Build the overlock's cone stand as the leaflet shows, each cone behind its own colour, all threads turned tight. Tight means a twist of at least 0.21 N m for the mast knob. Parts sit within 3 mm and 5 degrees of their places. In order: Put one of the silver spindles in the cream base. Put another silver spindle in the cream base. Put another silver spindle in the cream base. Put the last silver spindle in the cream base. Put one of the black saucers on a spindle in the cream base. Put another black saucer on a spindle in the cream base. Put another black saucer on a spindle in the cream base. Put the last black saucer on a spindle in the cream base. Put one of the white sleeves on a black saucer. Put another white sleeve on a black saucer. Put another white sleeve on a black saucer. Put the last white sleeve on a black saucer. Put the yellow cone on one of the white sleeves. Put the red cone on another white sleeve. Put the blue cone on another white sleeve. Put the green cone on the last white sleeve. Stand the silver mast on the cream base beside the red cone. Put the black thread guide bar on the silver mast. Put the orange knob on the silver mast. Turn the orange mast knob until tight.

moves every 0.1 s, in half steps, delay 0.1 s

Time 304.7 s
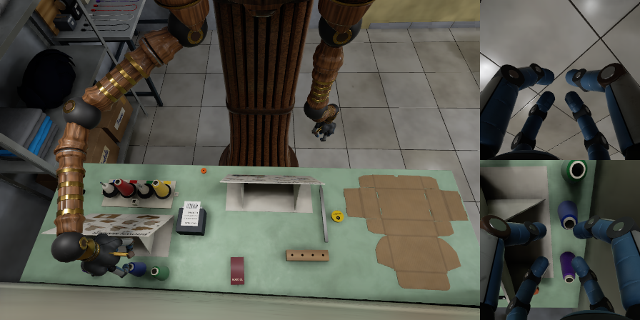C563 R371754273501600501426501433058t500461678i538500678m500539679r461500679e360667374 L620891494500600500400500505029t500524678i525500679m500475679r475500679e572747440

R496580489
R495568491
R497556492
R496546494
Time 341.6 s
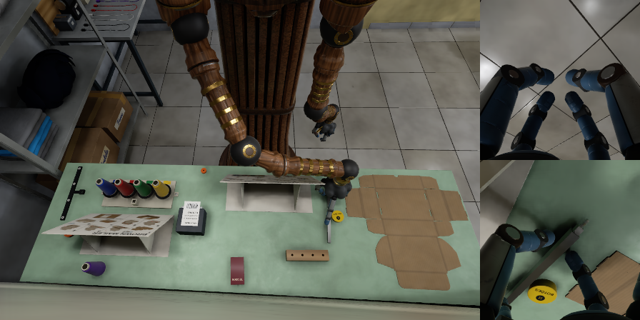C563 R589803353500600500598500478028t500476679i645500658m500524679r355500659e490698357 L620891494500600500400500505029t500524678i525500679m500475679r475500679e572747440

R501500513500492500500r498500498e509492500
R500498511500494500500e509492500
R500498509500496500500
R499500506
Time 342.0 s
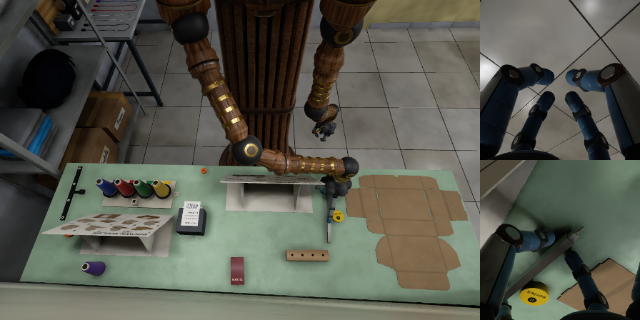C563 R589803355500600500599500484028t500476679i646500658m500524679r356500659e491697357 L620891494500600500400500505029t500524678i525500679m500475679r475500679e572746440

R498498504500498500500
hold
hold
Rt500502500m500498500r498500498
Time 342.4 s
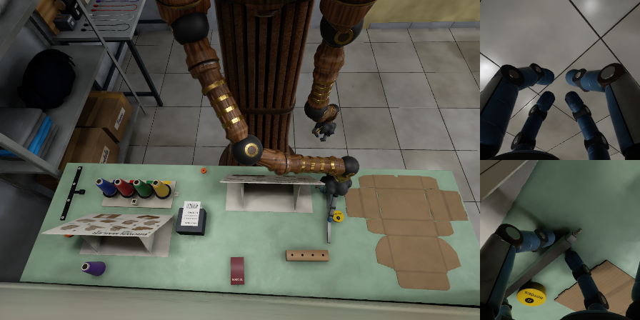C563 R590803356500600501599500485028t500476679i646500658m500524679r356500659e491697357 L620891494500600500400500505029t500524678i525500679m500475679r475500679e572746440

Rt500504500m500495500
Rt500505500
R497500501t500505500m500495500
Rt500505500m500495500
Rt500504500m500495500
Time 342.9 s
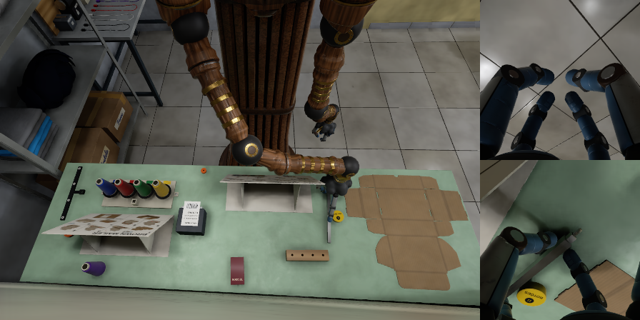C563 R590803356500600501599500485017t500482679i646500658m500518679r357500660e491697357 L620891494500600500400500505029t500524678i525500679m500475679r475500679e572746440

Rt500505500m500495500
Rt500505500m499500500
Rt500504498m500494497r498500498
Rt500507494i496500503m500487492r502500501
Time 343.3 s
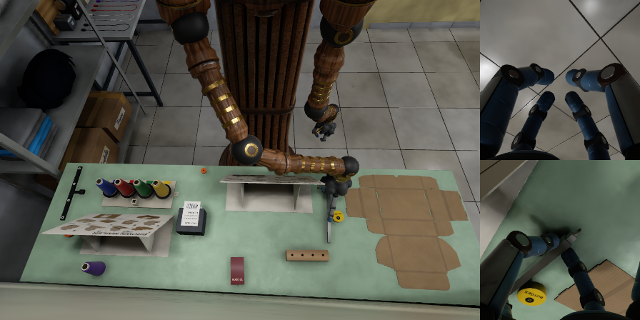C563 R589803356500600500599500485011t500486680i646500658m500516679r357500660e491697357 L620891494500600500400500505029t500524678i525500679m500475679r475500679e572746440

R499498502t500510492i492500507m500481488r506500505
R498478499i492500507m500482489r508500506
R499452497t500511494i492500506m500484491r506500505
R502432490500502500500i492500506r505500503
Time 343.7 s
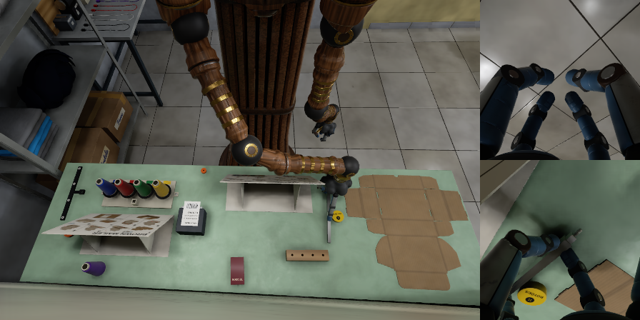C563 R589800355500600500599500485009t500486678i639500664m500514678r367500668e490696355 L620892494500600500400500505029t500524678i525500679m500475679r475500679e572746440

R507422484500506500500i492500505r502500501e502466477
R519422476500514500500i492500505r502500501e517462481
R533426471500520500500i492500505r506500503e531462490
R536432463499524502500i492500505r506500504
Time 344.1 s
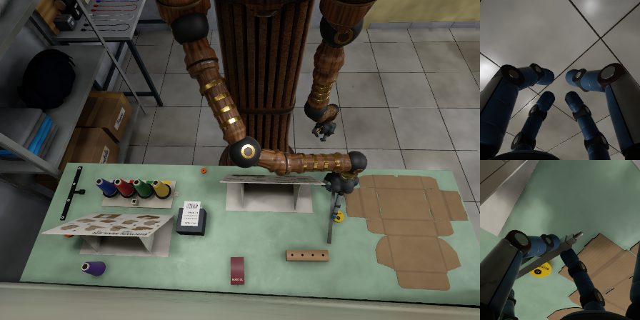C563 R592786351500600500598500480009t500486678i630500670m500514678r370500670e490690351 L620891494500600500400500505029t500524678i525500679m500475679r475500679e572746440

R535434456499526502500i493500504r506500504
R523434453500522500500r506500503
R509434449500516500500r501500501
R493434447498510499500i498500501e498462479
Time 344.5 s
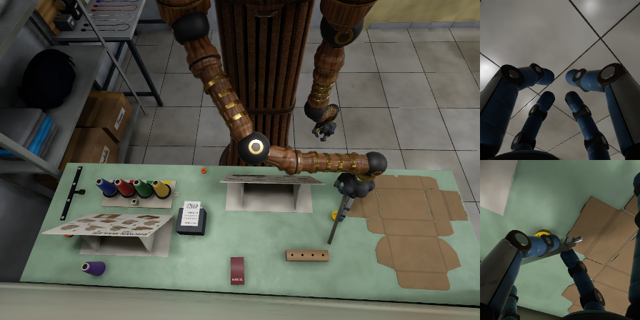C563 R599769340499600501592501461009t500486678i621500675m501514678r378500675e497681349 L620892494500600500400500505029t500524678i525500679m500475679r475500679e572747440

R478438446i498500501r500501500e484464473
R470442443i498500501r496500497e481468474
R469446441
R469452436i498500500r499500499
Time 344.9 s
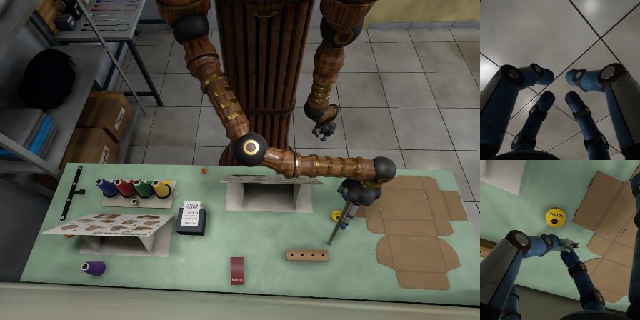C563 R595756327500600500591500458009t500486678i620500676m501514678r376500674e492674343 L620891494500600500400500505029t500524678i525500679m500475679r475500679e572746440

R467458435r503500502
R465462430i498500501r505500503
R464470429i498500501m499484490e487474485
R463478427r501500500e489474486
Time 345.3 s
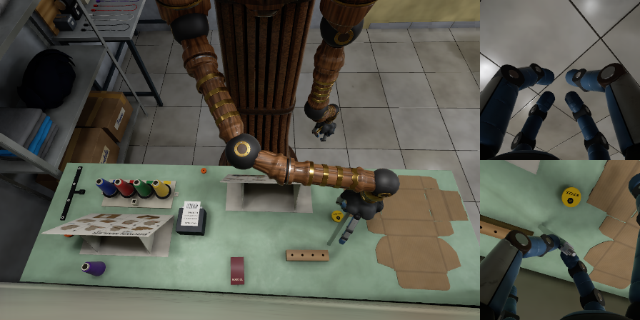C563 R588748312500600500591500458009t500486678i618500676m501514678r377500675e487669339 L620891494500600500400500505029t500524678i525500679m500475679r475500679e573746440

R463482425
R464490427r501500500
R464494429r503500501
R470496445
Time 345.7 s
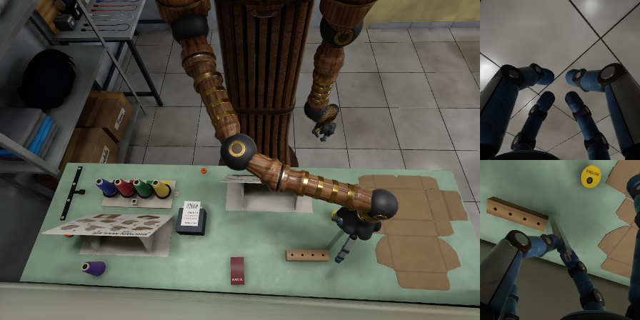C563 R580745295500600501591500458009t500486678i616500677m500514678r379500675e486666338 L620891494500600500400500505029t500524678i525500679m500475679r475500679e572747440

R478498462r504500502
R488498482
hold
hold
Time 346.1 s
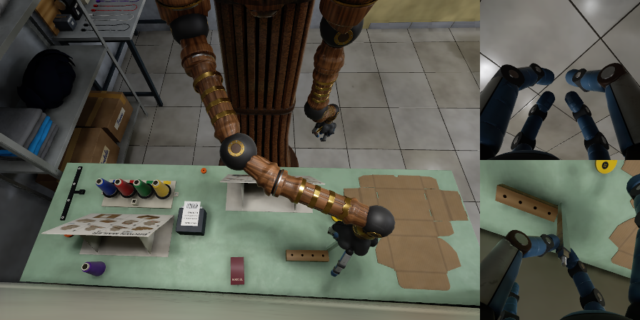C563 R577745287500600501591500458008t500486678i616500677m500514678r383500677e486665337 L620891494500600500400500505029t500524678i525500679m500475679r475500679e572747440

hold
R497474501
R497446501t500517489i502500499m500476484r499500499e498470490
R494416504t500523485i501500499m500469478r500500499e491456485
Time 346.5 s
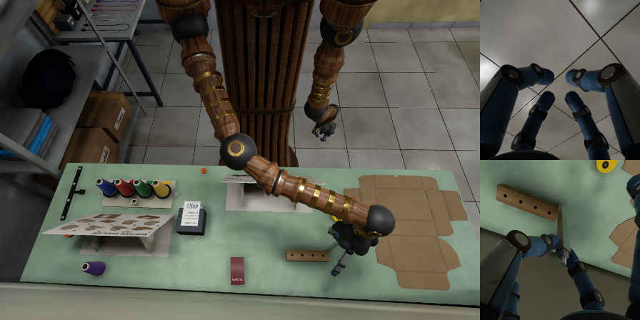C563 R577741287500600500591500458008t500486678i616500677m500514678r383500677e484662336 L620891494500600500400500505029t500524678i525500679m500475679r475500679e572747440

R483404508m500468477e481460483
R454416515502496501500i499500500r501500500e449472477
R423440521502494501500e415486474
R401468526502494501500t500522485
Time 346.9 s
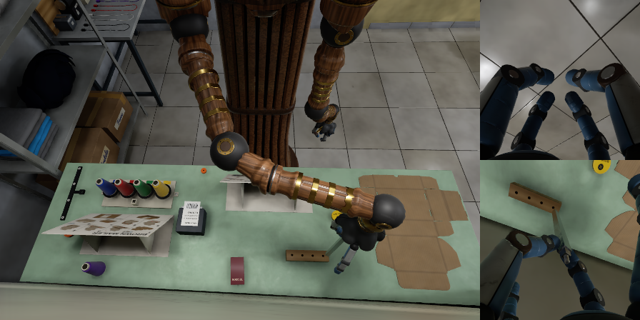C563 R570724289500600499592500460007t500487678i616500676m500514678r384500676e471656331 L620892494500600500400500505029t500524678i525500679m500475679r475500679e572747440

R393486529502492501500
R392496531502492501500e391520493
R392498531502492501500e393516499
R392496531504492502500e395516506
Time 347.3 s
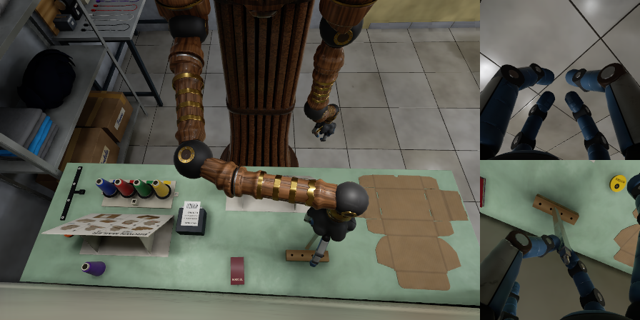C563 R550721294500600498593499464007t500487678i616500676m500514678r384500676e452659329 L620891494500600500400500505029t500524678i525500679m500475679r475500679e572747440

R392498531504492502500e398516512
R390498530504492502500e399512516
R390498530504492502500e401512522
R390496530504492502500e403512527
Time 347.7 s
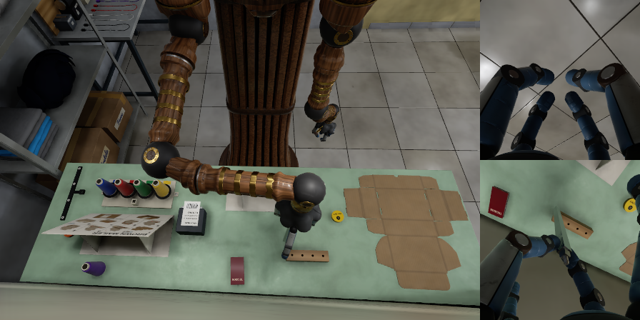C563 R524720301500600499596499471007t500487678i616500676m500514678r384500676e421664333 L620891494500600500400500505029t500524678i525500679m500475679r475500679e573746440

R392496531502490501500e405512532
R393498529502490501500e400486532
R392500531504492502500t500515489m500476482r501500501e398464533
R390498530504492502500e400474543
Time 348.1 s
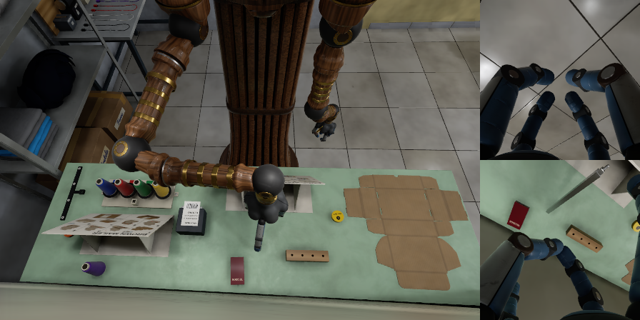C563 R503720306500600499597499477000t500493674i616500676m500506673r384500676e404663338 L620891494500600500400500505029t500524678i525500679m500475679r475500679e573746440

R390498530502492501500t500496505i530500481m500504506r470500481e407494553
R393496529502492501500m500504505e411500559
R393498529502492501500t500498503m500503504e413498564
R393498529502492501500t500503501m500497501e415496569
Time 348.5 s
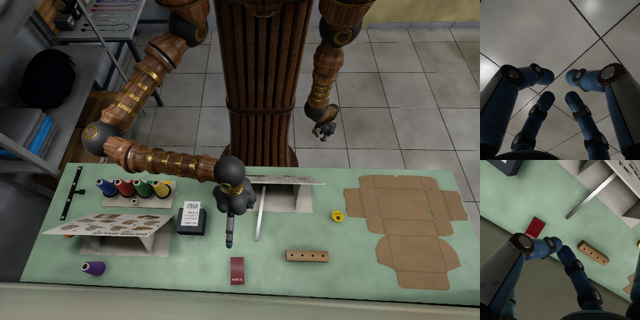C563 R476719313500600499599500484000t500489679i641500661m500509678r359500662e377660354 L620891494500600500400500505029t500524678i525500679m500475679r475500679e573746440

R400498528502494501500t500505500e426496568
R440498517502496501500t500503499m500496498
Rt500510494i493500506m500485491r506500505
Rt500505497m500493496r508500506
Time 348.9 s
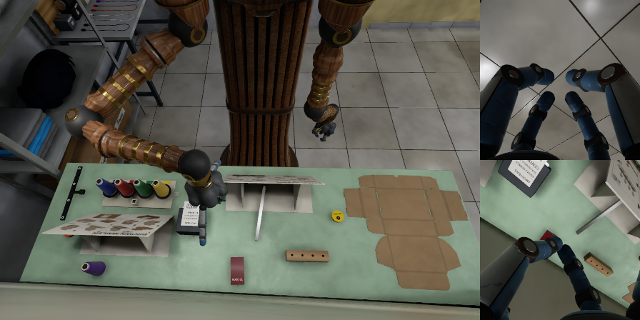C563 R459719318501600500599499488000t500492679i645500658m500508679r354500658e366660364 L620891494500600500400500505029t500524678i525500679m500475679r475500679e573746440

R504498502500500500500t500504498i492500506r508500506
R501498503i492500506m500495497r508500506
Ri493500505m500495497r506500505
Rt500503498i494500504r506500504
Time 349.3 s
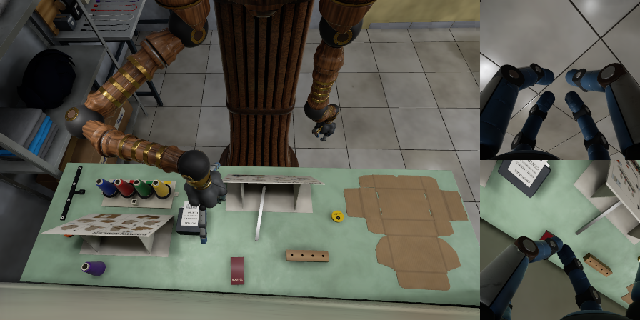C563 R459719317501600500599499488000t500492679i636500666m500507679r364500665e366660364 L620891494500600500400500505029t500524678i525500679m500475679r475500679e573746440

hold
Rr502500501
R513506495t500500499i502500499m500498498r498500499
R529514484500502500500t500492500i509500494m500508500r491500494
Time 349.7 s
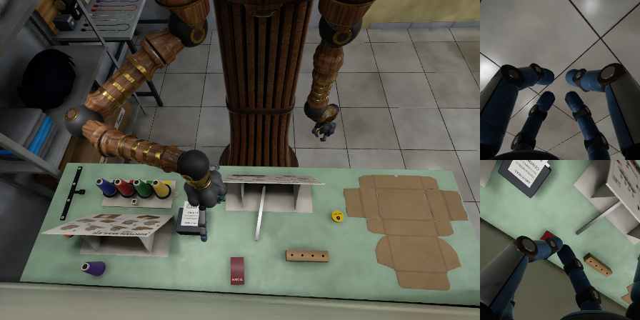C563 R459719317501600500599499488000t500492679i631500669m500507679r369500669e366660364 L620891494500600500400500505029t500524678i525500679m500475679r475500679e573746440

R548524471t500485501i513500491m500516501r488500491
R564532459499502502500t500485500i512500490m500517501r488500490
R575538454499504502500
R578540453m500506500e571514448
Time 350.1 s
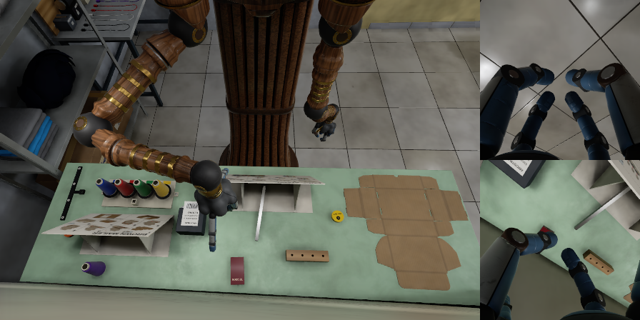C563 R471726310500600500599500487025t500477679i643500660m500521679r357500660e380664353 L620891494500600500400500505029t500524678i525500679m500475679r475500679e573746440

R575542454498504499500t500499500m500502500e574510452
R574544456498504499500t500501500
R569552463498504499500m500499500
R563564471
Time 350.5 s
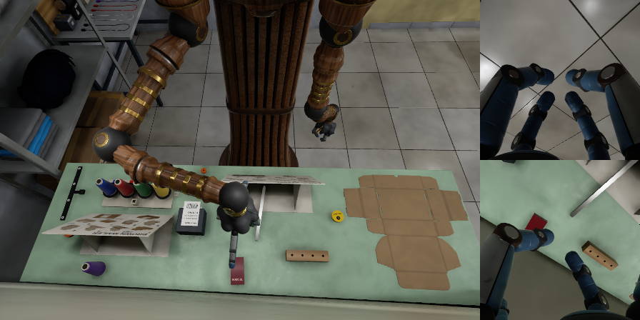C563 R486734300500600501599500484030t500475679i646500657m500525679r354500657e392666345 L620891494500600500400500505029t500524678i525500679m500475679r475500679e573746440

R550574485496502498500
R536580498e536538498
R522582510e522538505
R512584518e514542513
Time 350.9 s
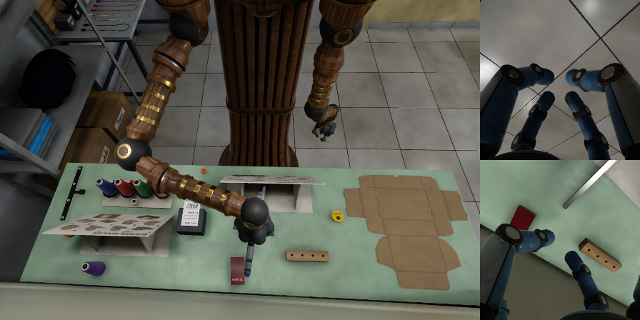C563 R498753296500600501598501482028t500476679i646500657m500524679r354500657e406676342 L620891494500600500400500505029t500524678i525500679m500475679r475500679e573746440

R505586524e507546518
R504584526498500499500e507544518
R504582526e509544519
R503578523e509540519
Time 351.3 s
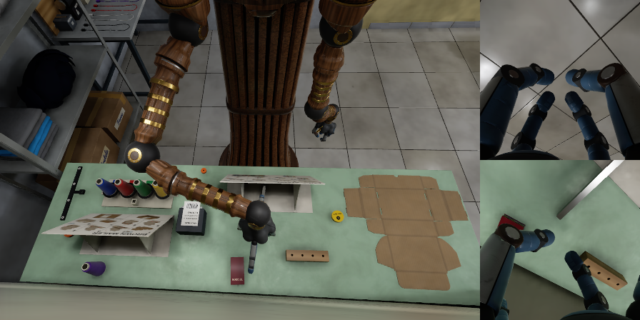C563 R500772301500600501598500482028t500476679i646500657m500524679r354500657e408686346 L620891494500600500400500505029t500524678i525500679m500475679r475500679e573746440

R502562521e506532516
R500542515e504522511
R499522508e502510505
hold
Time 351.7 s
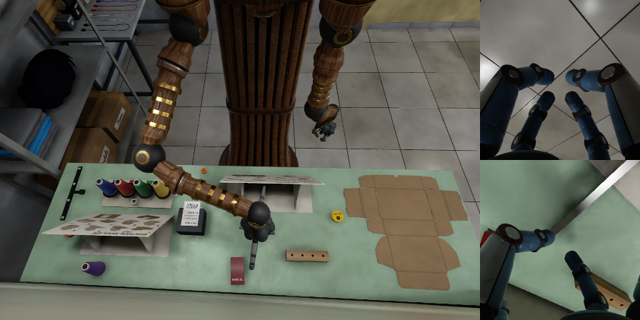C563 R500784304500600500598500482028t500476679i646500657m500524679r354500657e409690348 L620891494500600500400500505029t500524678i525500679m500475679r475500679e573746440

hold
R504514519
R507530538
R509542548500502500500
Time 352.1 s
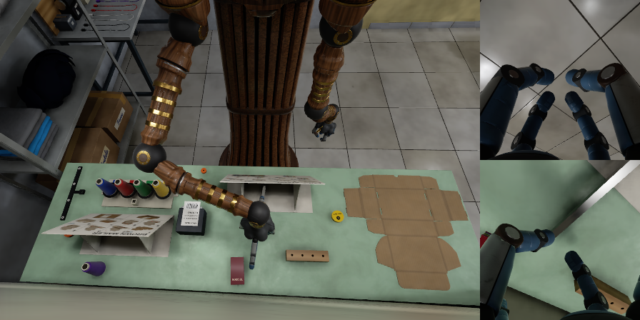C563 R500786306500600500598500482028t500476679i646500657m500524679r354500657e409692349 L620891494500600500400500505029t500524678i525500679m500475679r475500679e573746440

R508546545
R506546536
R502540521
R501536512
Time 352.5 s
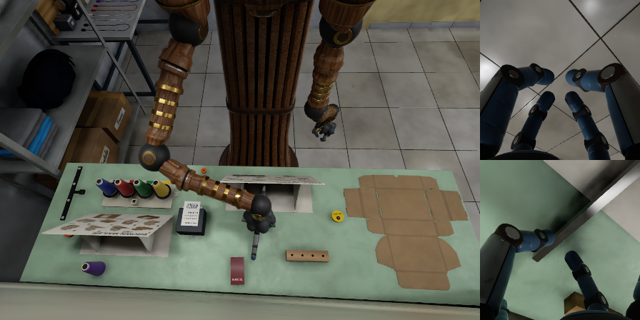C563 R502796315500600500598500481028t500476679i646500657m500524679r354500657e410698353 L620891494500600500400500505029t500524678i525500679m500475679r475500679e573746440

R500528504e508508501
R499516502
hold
hold
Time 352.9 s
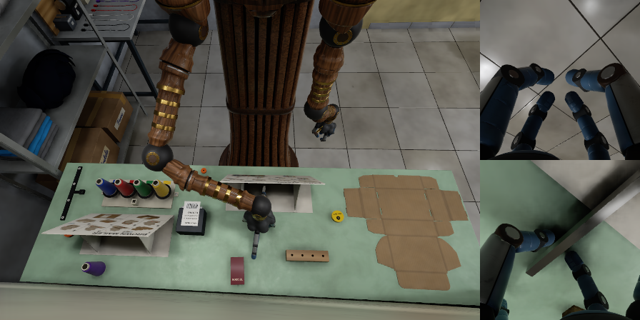C563 R503803316500600500598500481028t500476679i646500657m500524679r354500657e411700354 L620891494500600500400500505029t500524678i525500679m500475679r475500679e572747440

Rt500502500m500498500
Rt500508500m500496500
Rt500504500m500495500
Rt500505500m500495500
Rt500504500m500495500
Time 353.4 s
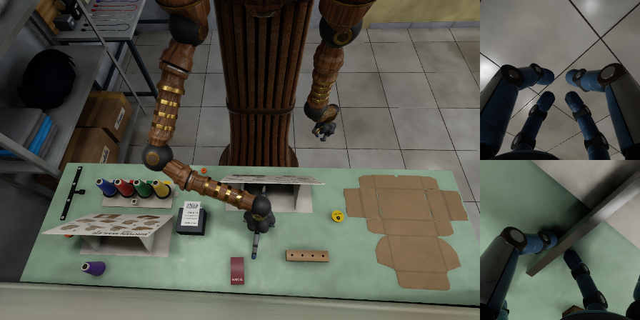C563 R503803316500600500598500481019t500482679i646500657m500520679r354500657e411700354 L620891494500600500400500505029t500524678i525500679m500475679r475500679e572747440

Rt500502500m500498500
Rt500509495i498500503m500487493r502500502
Rt500516490i495500505m500476485r505500505
R498498499t500517490i492500506m500475484r508500506
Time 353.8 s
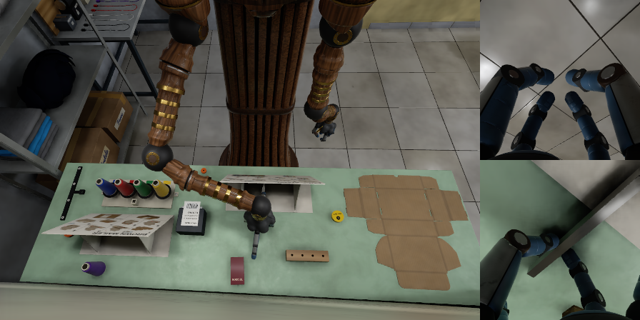C563 R503803316500600500598500481010t500486678i645500658m500515678r355500658e411700354 L620891494500600500400500505029t500524678i525500679m500475679r475500679e572747440

R499492488t500518489i492500506m500473482r508500506
R496486474t500519488i492500506m500473481r508500506
R494486460i492500506m500473482r508500505
R489486451498502499500t500518489i492500505r508500505
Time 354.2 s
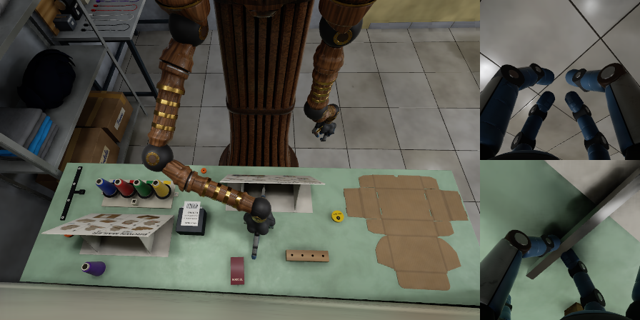C563 R502801312500600501598500481008t500487677i636500665m500514677r364500665e412699353 L620891494500600500400500505029t500524678i525500679m500475679r475500679e572747440

R485486450498504499500i492500505r508500505
R482486446500506500500t500517489i492500505m500474483r508500505e509482484
R481488450500510500500i492500505r507500504e511484485
R480490452498516499500t500516490i491500505m500475484r507500504e506490492
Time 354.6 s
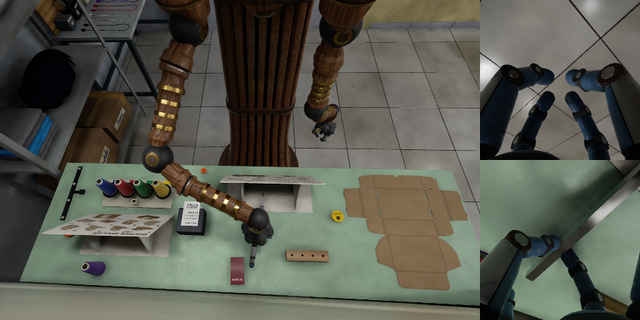C563 R499799300500600501597500478008t500487677i626500672m500514677r374500671e414696350 L620891494500600500400500505029t500524678i525500679m500475679r475500679e573746440

R477492457498524499500i492500504m500476484r507500504
R476492465500528500500m500476485r506500503
R476494474500530500500t500515490i496500502m499477485r506500503
R479496484497530501500t500515491
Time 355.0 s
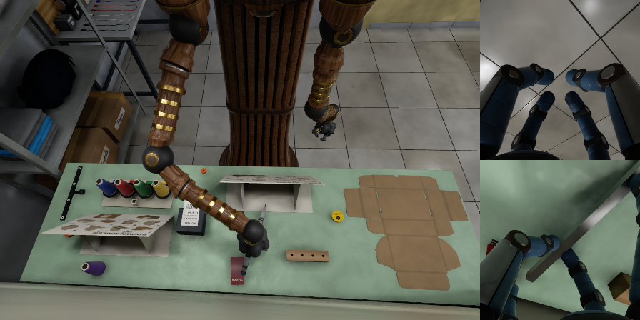C563 R494798291500600501592500460008t500487677i618500676m500514677r382500675e414696350 L620891494500600500400500505029t500524678i525500679m500475679r475500679e573746440

R481496494497528501500m499478486
R482498501500528500500
R481498503500530500500
R482498505500530500500t500514491e487506510
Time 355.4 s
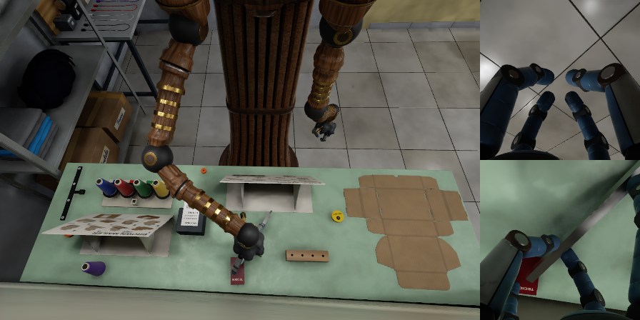C563 R491798289500600500582500443008t500487678i616500677m500514677r384500677e413697351 L620891494500600500400500505029t500524678i525500679m500475679r475500679e573746440

R483498510500530500500m500479487e487506510
R483498510500530500500e487510514
R484498511500528500500e489512515
R486500511500528500500e489514515
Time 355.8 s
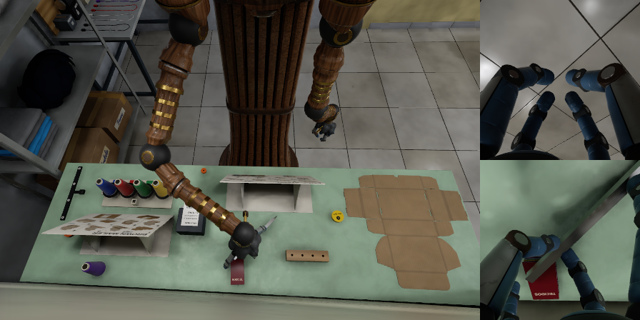C563 R487798290500600500566500425008t500487677i616500677m500514677r384500677e409699354 L620891494500600500400500505029t500524678i525500679m500475679r475500679e573746440

R485500513500530500500e489514515
R487500514500530500500e490514517
R489502515501530498500e492514518
R489504515501530498500
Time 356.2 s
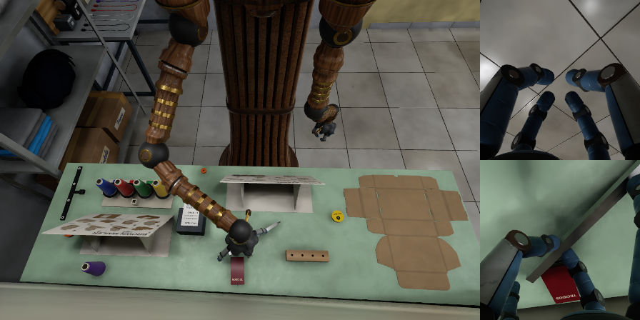C563 R484798293500600500545500411008t500487677i616500677m500514677r384500677e406703359 L620891494500600500400500505029t500524678i525500679m500475679r475500679e573746440

R489502515500528500500
R491504516500528500500
R492508514500524500500
R494512513500518500500
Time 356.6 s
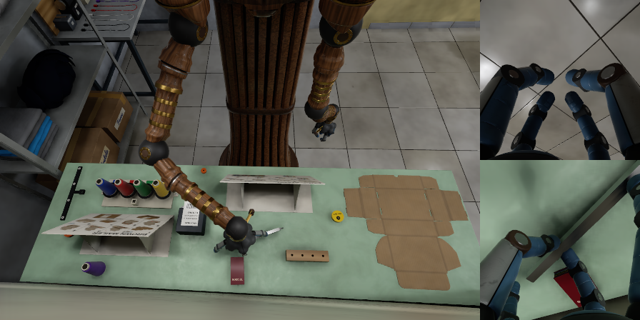C563 R481799296501600500524500403008t500487677i616500677m501514678r384500677e404707364 L620891494500600500400500505029t500524678i525500679m500475679r475500679e573746440

R496514509499510502500
R498518504
R499514502500502504500
Rt500513492m498478486
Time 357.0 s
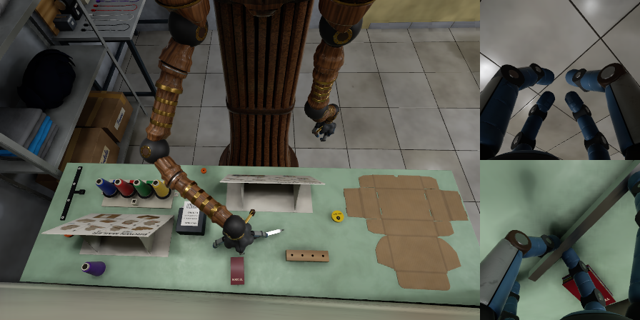C563 R481802297504600501518500402008t500487677i618498676m501515678r384500677e404709366 L620891494500600500400500505029t500524678i525500679m500475679r475500679e573746440

hold
hold
R498506504t500506497i499501501m499489494
Rt500501500i500500501m501500500
Rt500499500i499500500m500501500
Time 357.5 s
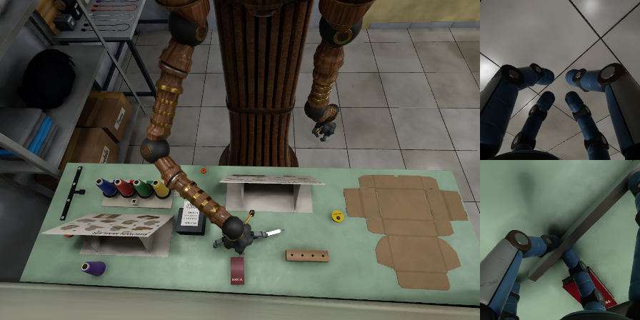C563 R481802297504600501517501402009t500486678i619498676m501515678r384500677e404710367 L620891494500600500400500505029t500524678i525500679m500475679r475500679e573746440

R501504503t500499499i499500500m500502499
Rt500498499i500501500m499502499
Rt500498499i498501501m500502499
Rt500493500i507502497m499506500r487500494
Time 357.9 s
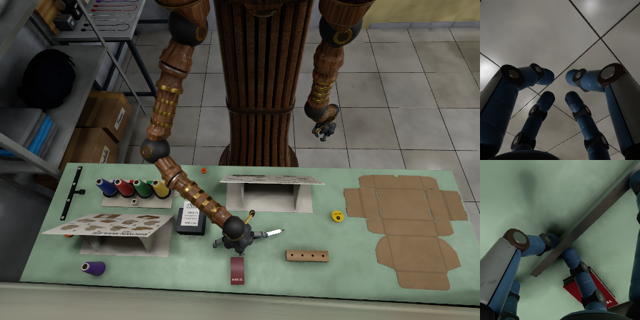C563 R481802297503600501517500401014t500484677i621497675m501517678r384500677e404709366 L620891494500600500400500505029t500524678i525500679m500475679r475500679e573746440

Rt500493501i514503491m499506501r483500491
R501504503498500505500i517504490r480500488
Rt500498501i515503489r484500489
R501486503t500499501i516501487r486500490
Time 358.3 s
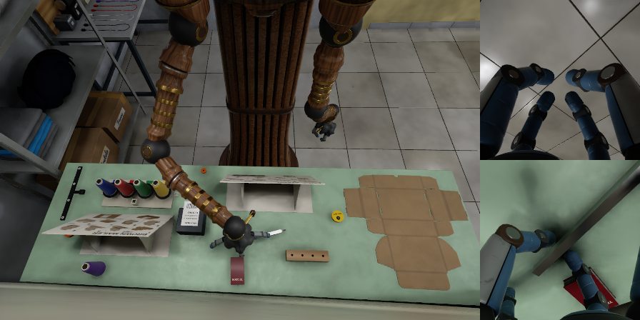C563 R481803297501600500517500401026t500477678i636500666m500523678r367500667e405710366 L620891494500600500400500505029t500524678i525500679m500475679r475500679e573746440

R501462503i507499494r490500492e490484487
R509438504i509499492e488476482
R525420507500498500500i505499496
R553426513502496501500i502500498
